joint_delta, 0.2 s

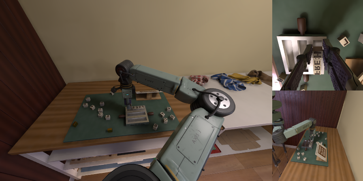R joints 61 103 -76 116 -73 97 -32, 644 -4 86, 0 0 -100, 100 0 0, 23. Torso joints 593. Base. Camera 241 -10 515, 78 -9 -62, -11 -99 0

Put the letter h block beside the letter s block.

R502489485510484490499477 B500500500
